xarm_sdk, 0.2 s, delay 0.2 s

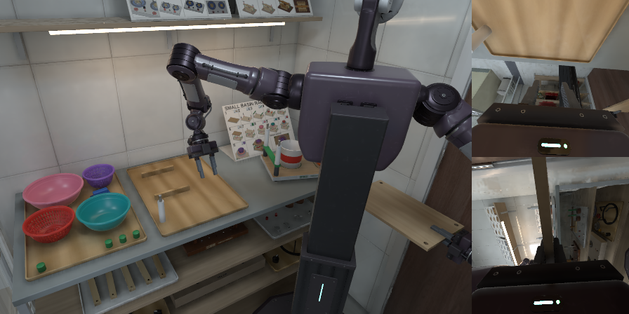R 149 -387 44, 70 71 0, 0 0 -100, 12. L 87 468 174, -38 -37 -85, 70 -71 0, 44. Base. Camera -909 110 823, 85 21 -48, 26 -97 2
right.set_servo_cartesian([149.4, -387.4, 44.1, -89.9, -0.2, -44.5])
right.set_gripper_position(93)
left.set_servo_cartesian([86.7, 467.8, 174.5, -179.9, 32.0, 44.7])
left.set_gripper_position(342)
base.move(0.0, 0.0, 0.0)

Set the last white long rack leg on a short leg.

right.set_servo_cartesian([149.2, -386.3, 46.1, -88.5, -0.1, -44.5])
right.set_gripper_position(0)
left.set_servo_cartesian([21.8, 544.7, 163.6, -179.8, 33.9, 41.2])
base.move(-0.1, 0.0, 0.0)
